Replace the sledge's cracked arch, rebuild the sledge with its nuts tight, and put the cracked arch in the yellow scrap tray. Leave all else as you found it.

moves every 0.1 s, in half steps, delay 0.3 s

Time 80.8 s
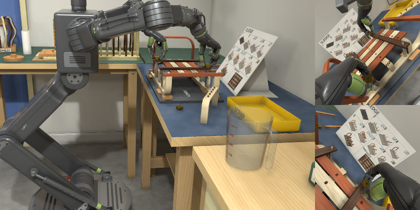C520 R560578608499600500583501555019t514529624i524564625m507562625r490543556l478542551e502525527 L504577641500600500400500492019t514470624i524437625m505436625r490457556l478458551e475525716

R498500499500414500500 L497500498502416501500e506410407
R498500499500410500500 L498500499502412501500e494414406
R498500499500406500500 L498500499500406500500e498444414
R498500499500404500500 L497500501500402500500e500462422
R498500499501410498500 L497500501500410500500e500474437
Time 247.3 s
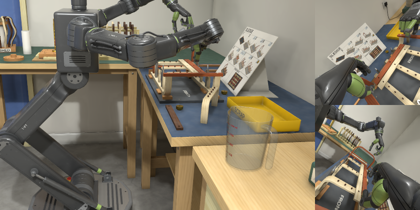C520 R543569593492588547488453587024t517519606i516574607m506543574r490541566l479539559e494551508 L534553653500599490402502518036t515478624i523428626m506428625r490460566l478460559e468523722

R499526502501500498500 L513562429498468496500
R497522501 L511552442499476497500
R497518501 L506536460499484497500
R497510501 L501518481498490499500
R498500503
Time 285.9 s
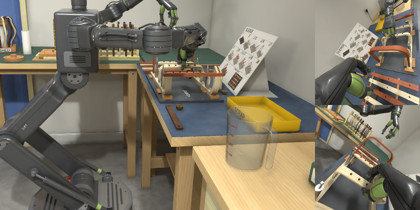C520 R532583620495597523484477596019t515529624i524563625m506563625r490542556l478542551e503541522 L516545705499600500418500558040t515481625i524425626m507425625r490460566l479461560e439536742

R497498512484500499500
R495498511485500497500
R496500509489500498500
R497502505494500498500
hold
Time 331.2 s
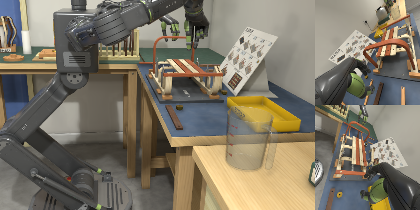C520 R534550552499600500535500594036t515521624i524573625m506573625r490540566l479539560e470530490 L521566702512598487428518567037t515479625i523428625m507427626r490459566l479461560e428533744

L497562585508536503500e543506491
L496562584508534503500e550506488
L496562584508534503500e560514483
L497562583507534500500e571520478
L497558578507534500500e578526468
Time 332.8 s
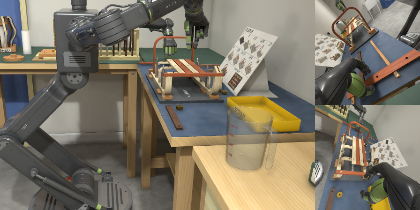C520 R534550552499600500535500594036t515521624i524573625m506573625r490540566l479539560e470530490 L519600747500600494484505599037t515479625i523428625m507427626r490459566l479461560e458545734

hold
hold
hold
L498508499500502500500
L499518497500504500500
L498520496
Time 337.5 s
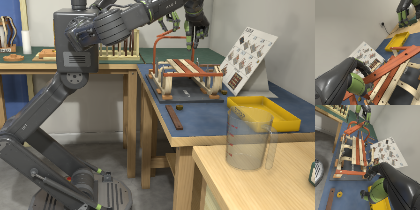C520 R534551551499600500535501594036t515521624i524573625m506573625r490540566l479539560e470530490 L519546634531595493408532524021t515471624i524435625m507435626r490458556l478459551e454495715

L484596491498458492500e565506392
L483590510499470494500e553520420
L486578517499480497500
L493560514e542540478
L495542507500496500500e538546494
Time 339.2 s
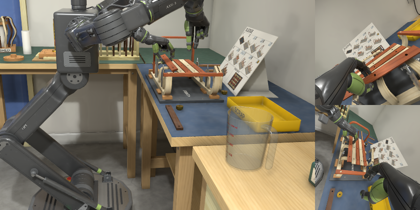C520 R534551551499600500535500594036t515521624i524573625m506573625r490540566l479539560e470530490 L516578627539592506409539485021t515471624i524435625m507435626r490457556l478458551e479500683

L498502503496500499500
L496506502496500499500e507514507
L496508502e512522508
L498508503498500499500e514524507
L498510503e513522506
L497508501e509516501
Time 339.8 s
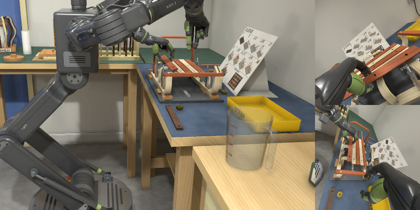C520 R534551551499600500535500594036t515521624i524573625m506573625r490540566l479539560e470530490 L515579627539592504409539484021t515471624i524435625m507435626r490457556l478458551e481503685

L497504501
L500500500
L502500501
L501500503
L499500504
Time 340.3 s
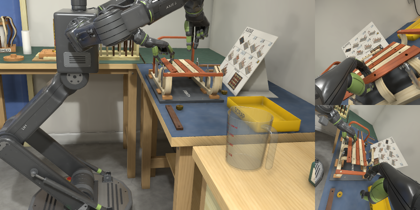C520 R534551551499600500535500594036t515521624i524573625m506573625r490540566l479539560e470530490 L516581627540592504410540484021t515471624i524435625m507435626r490457556l478458551e483507686

L499500504
L501498503
hold
hold
Lt501486496i499507498m500507497
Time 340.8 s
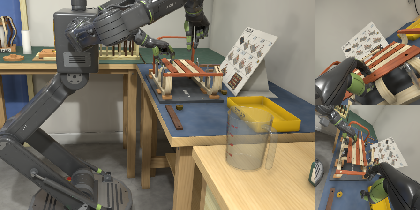C520 R534551551499600500535500594036t515521624i524573625m506573625r490540566l479539560e470530490 L516582628540592504410540484021t514471624i524435625m507435625r490457556l478458551e483507686

L499498502500498500500t500495499i500502499m500502499
Lt500501500i500499500m500499500
L499496502500502500500t500502500i500496500m500497500
L499482502t500504500i500495500m500495500
L499468502t501506500i500494500m500493500r500502503l501502502
L497464501r501503504l500501503
L497468501t501502500m500498500r500502506l501502505
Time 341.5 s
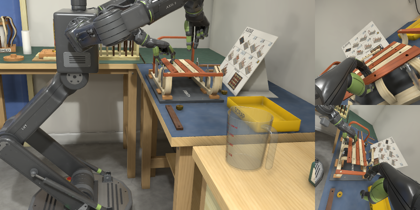C520 R534551551499600500535500594036t515521624i524573625m506573625r490540566l479539560e470530490 L516581628539592504409539484026t514474625i524433625m507433625r490457556l478458551e482506687

L496480502
Lr500500502l500500502
L499498502r500500502l500500502
Lr500500502
hold
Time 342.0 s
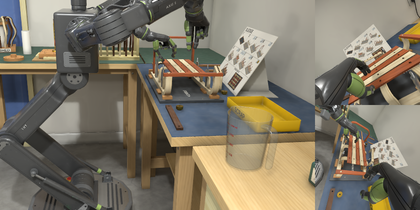C520 R534551551499600500535500594036t515521624i524573625m506573625r490540566l479539560e470530490 L516574628539592504409539484036t515479625i524428625m507428625r490460562l479461556e479503689

Lt500503500i500495501m499504498l501500501
Lt499513501i497484502m498517487
Lt500525500i495474500m499526469r500500501
Lt500528498i492474497m500522461l500500501
Lt500520497m501510469r500500501
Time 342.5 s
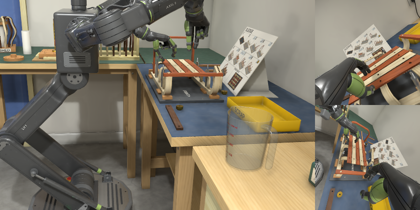C520 R534551551499600500535500594036t515521624i524573625m506573625r490540566l479539560e470530490 L517574628539592504409539484038t515481625i524424626m506431623r490460564l479461558e480503689

Lt500510498m501503484
Lm501501494
Lm500499495
hold
hold
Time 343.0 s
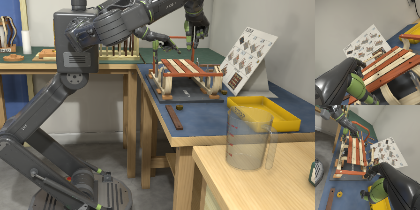C520 R534551551499600500535500594036t515521624i524573625m506573625r490540566l479539560e470530490 L516574628539592504409539484071t515512623i515395624m506457578r490460566l479461559e480503689

Rt500496501i499505501m500496498
Rt500486502i497516502m499483487
Rt500476500i495526500m499472467
Rt500473498i494525497m500478459
Rt500480497i494516496m501491467
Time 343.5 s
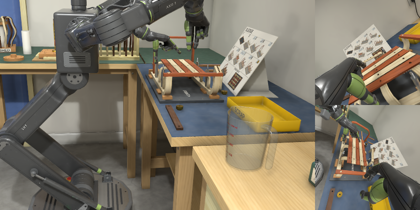C520 R534551551499600500535500594039t515519625i523576626m506569623r490540566l479539560e470530490 L516574628539592504409539484072t515512623i515395624m506456574r490460566l479461559e480503689

Rm501498486
Rm501500494
Rm500500497
hold
hold
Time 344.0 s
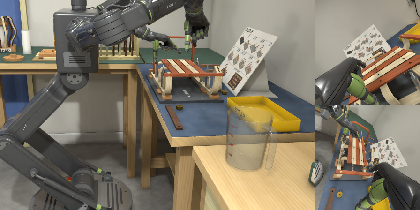C520 R534551551499600500535500594071t515488623i515606624m506543577r490540566l479539560e470530490 L516574628539592504409539484072t515512623i515395624m506456574r490460566l479461559e480503689

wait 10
R495510497500506500500t500505502i500492502 L505474525499500502500t500496501i500507501e477484530
R490522490500514500500t500512501i500482498 L511450551499500504500t500488501i500517499e452474569
R486534485500522500500t500512501i500484497 L515430573499502509500t500485501i500515497e432478596
R484540481498526499500t500511500i500487488 L517420585498502511500t500488497i500514487e418488606
R483546479498528499500i501488485 L521418590499504509500t500490492i501512485e412498600
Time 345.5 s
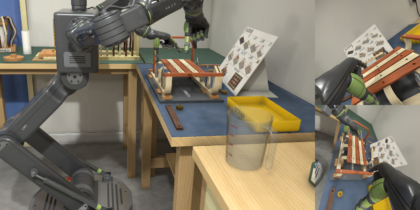C520 R534553550499600500540500592062t515492624i515595625m506543574r490540566l479539560e468531489 L518569633538592504409538484062t515507624i515405625m506456574r490460566l479461559e475500696

R485552475500530500500t500503497i501489488 L521422592500504510500t501488483i501510488
R485552475500530500500t501507493i502492495 L519430600500504510500t501490486
R484552474500530500500t501512484i500498499 L517448606499504512500t500489491
R483550476500530500500t500510485i500498500 L516486611499504512500t500497497i501503500e440544563
R483550479500530500500t500509490 L515522609499506512500t500495499i500503500e450552555
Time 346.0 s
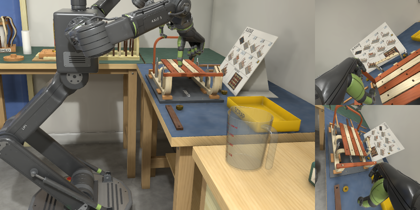C520 R530565544499600500561501579040t515505623i516575608m506543574r490540566l479539560e460538484 L523551654529596502405529486032t516487612i516424608m506456574r490460566l479461559e456500718

R485550480498530499500t499498502i500497499 L515556602500504510500t500499499
R484550477498530499500t500502500i501494498m500500498r500500498l500500499 L515578591500502510500t501498500i500501500
R485552475500528500500t500502498i500501500m500501500r499500500l500499500 L515590581500502510500t500499499i500503499
R485552475500528500500t501506496i500498500m500500499r500500499l500500499 L516592576500502510500t500499500i500500501
R485552475500530500500t501510496i501494498m500500497r500500497l500500497 L515594573500502510500i500499500e489540516
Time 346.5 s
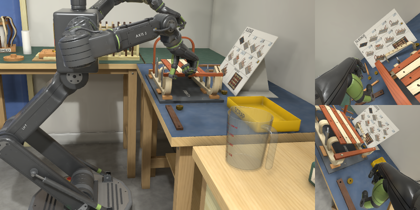C520 R526581537499600500582501557025t515516610i517570607m506543574r490540566l479539559e446547480 L528558685518598500402518490022t516479606i517428608m506456574r490460566l479461559e440516737

R485552475500530500500t501502499i500502500m500500501r500500501l500500501 L515596573500502510500e496532509
R487550477500530500500l500500502 L516594572502502508500
R489550478500528500500i499505502r500500502e476516500 L515594571502502508500e503546509
R491546482498524499500 L514592568500502510500
R494538484498520499500 L512586564499502509500
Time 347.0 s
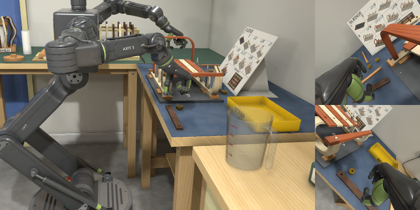C520 R522596530499600500595501532019t517523606i517571607m506544574r490540566l479539559e436550479 L532584705508600500401508492021t516478606i517428607m506456574r490460566l479461559e438528741

R495530487500516500500 L508568552501500506500
R497522491500512500500 L504548537502500504500
R496512495 L502526518
hold
R498498499
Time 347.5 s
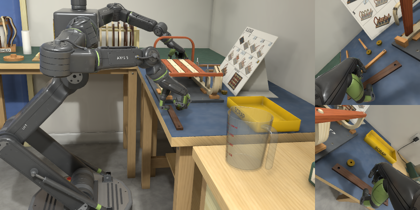C520 R521606526500600500599500515021t517522606i517572608m506544574r490540566l478539560e433552479 L534604720500600500400500494021t516478606i517428607m506456574r490460566l479461559e440535742

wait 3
R500498500
L499498497
R500498500
hold
R500498500
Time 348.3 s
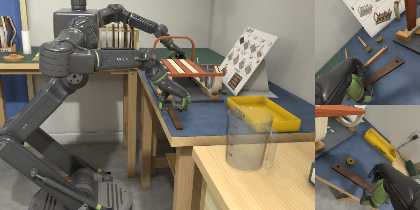C520 R521607525499600500599501514021t517522606i517572608m506544574r490540566l478539560e433552479 L535606721500600501400500494021t516478606i517428607m506456574r490460566l479461559e441536742

hold
R500504500 L497504501
R497516501 L497516501
R497522501 L497522501
R498522499 L499522502e502516501
R499516502 L499518502e499516502
R499508502 L499508502500498500500
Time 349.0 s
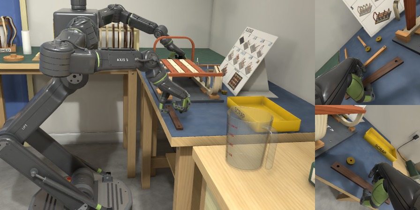C520 R520609525499600500599501514021t517522606i517572608m506544574r490540566l478539560e433552479 L534609721500600501400500494021t516478606i517428607m506456574r490460566l479461559e441537742

hold
L498498499
hold
Rt501511500i502488500 Lt501489500i501511500
Lt501488500
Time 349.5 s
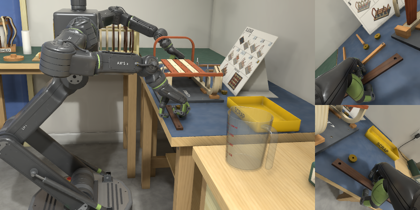C520 R521612525500600500599500514020t517522606i517572607m506544574r490540566l478539560e434552479 L534612721500600501400500493021t516478606i517428607m506456574r490460566l479461559e442539742

Rt500509500i501489500 Li501512500
Rt500501501i499500500 Lt500499500i500500499
Rt500498498i501496497m500500498r500500499l501500499 Lt500503498i501503497m500500499r500500499l500500499
Rt500503496i501492495m500500497r500500497l501500497 Lt500498497i501507496m500500497r500500497l500500497
Rt501506496i502490495m500500497 Lt501494496i502510496l501500497
Ri501492497m500500497r500500497l501500497 Li501507497m500500497r500500497
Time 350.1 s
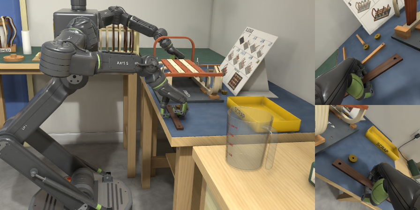C520 R521612526500600500599500514009t517530607i518563608m506544574r490540566l478539560e434552479 L534611721500600501400500493009t517470607i518436608m506456574r490460566l479461559e441539742

R500490500t500510496i502489496m500500497r500500497 L500490500t501491496i502511496m500500497r500500497l501499498
R500478500t500509496m500500497r500500497l500500498 L500474500i502512495m500500497l500500498
R500462500i502488495m500500497r500500497l500500498 L501454498498498499500t500491496i502512495m500500497r500500497l500500498
R497452501500496500500i502488494m500500497r500500497l500500498 L501438496500494500500m500500497l500500498
R496440509500486500500 L502424487500484500500m500500497r500499497l500499498
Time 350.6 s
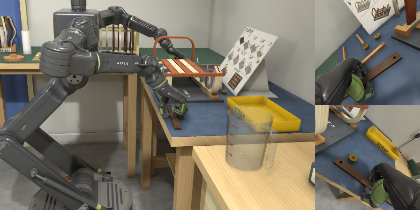C520 R521611525499600500599501514009t518530607i518562608m506544569r490540561l479539556e433552479 L534610721500600501400500493009t518470606i518437608m506456569r490460561l479460555e441539742

R494430520500472500500t500509495m500500497r500501498l500501498 L508414471500468500500
R494428530500458500500 L512410457500454500500m500499498l500499498e535454481
R496436538500448500500e524496500 L514414451500446500500m500499498r500499499e549446471
R499440548500444500500m500501498r499501499l500501499e539492500 L513418449500442500500e559442460
R502442557500446500500 L511422445500442500500
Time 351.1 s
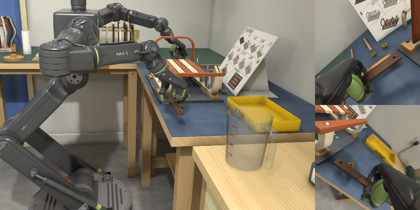C520 R520596529500600500596500529008t518530607i518562608m506544565r491540558l479540552e433551479 L536591716500600500403500475009t518470607i518438608m506456565r490459558l478459552e443531740

R507444563502448501500 L509422441500444500500r499499499l500499500
R511450568502450501500r500502499l500501499 L504424435499446502500
R514456575500454500500 L497426427499450502500
R517464585500456500500 L493426422502452501500
R518472590500458500500 L488434414502454501500e552448414
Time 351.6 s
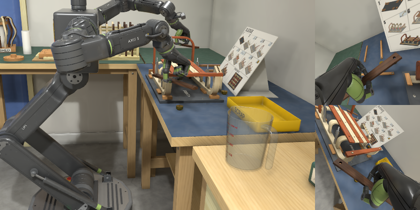C520 R521580543499600500570501571009t518530607i518562608m506545562r490541557l478541551e448545481 L539570701501600500429501430009t518470607i518438608m506455563r490458556l478458551e459517727

R520478591501460498500 L484442407500456500500e543442406
R521482592503460499500 L477456402500458500500e530434397
R521486592500462500500 L474470400500458500500e520434385
R522488595500462500500 L474492397500458500500e520456385
R522490595500462500500e579474572 L475516398499460502500e530488397
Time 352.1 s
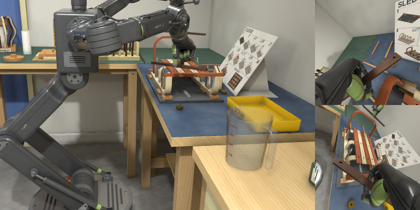C520 R527572567499600500536501593009t518530607i518562608m506545562r490543556l478542551e472534490 L536553678500600500465501406009t518470607i518438608m506455563r489458556l478458551e471501703

R524494596501462498500e577480579 L480546409497462501500
R524498596501462498500e572490583 L484574428498464499500
R520510584501468498500e558502574 L488590450500470500500
R513528562500476500500e544512559 L489592470500478500500
R507536536500486500500e527518535 L490576486498488499500
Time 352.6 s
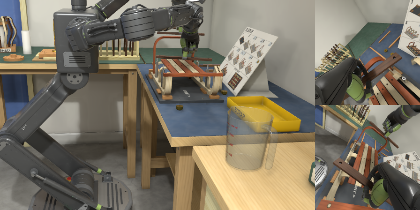C520 R533571592499600500500500600009t518530607i518562608m506545562r490543556l478542551e494528511 L530557651500600501502501400009t518470607i518438608m506455563r489458556l478458551e480499677

R500534517501494498500e513518513 L493554495
R497522505501498498500 L496530499
hold
L498500503
R499498502
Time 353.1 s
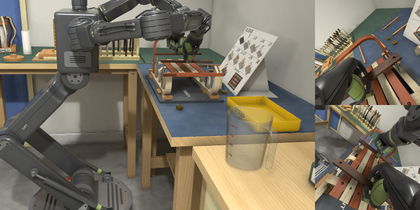C520 R536579604499600500484500599009t518530607i518562608m506545562r490543556l478542551e501531519 L529578645500600501517501401009t518470607i518438608m506455563r489458556l478458551e486507673

hold
hold
hold
R496496502 L496498502
hold
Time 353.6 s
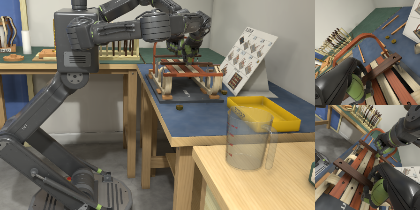C520 R536580604499600500484500599009t518530607i518562608m506545562r490543556l478542551e501531519 L529579645500600501516500401009t518470607i518438608m506455563r489458556l478458551e486508674

L498498503500498500500
Rt499509495
hold
L497498501500502500500
R498502503502496501500 L497500501501506503500
R498506503503494502500 L497504501501508503500
R496508502 L497506501
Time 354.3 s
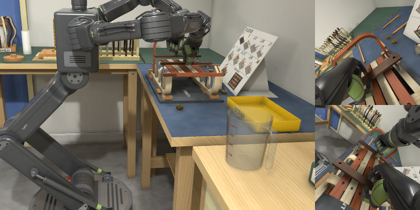C520 R536579604499600500484500599009t517530607i518562608m506545562r490543556l478542551e501531519 L529579645500600501517501401009t518470607i518438608m506455563r489458556l478458551e486508674

R497508501 L498508503
R497510501 L498510503
R499512502 L498512503t499491495i503513493r500499500
R498514503 L497516501
R497516501 L497516501
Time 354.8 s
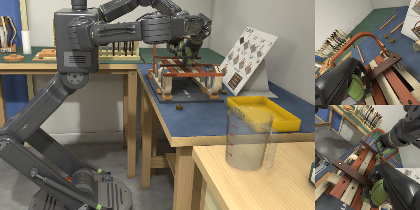C520 R536582604498600501481498598009t518530607i518562608m506545562r490543556l478542551e501533520 L529581645499600501513501401009t518470607i518438608m506455563r489458556l478458551e486509674

R497510501 L499510502
L499502502499502502500
hold
hold
R499498502500498500500t499507497i502491496 L497498501500498500500t499493497i501509496
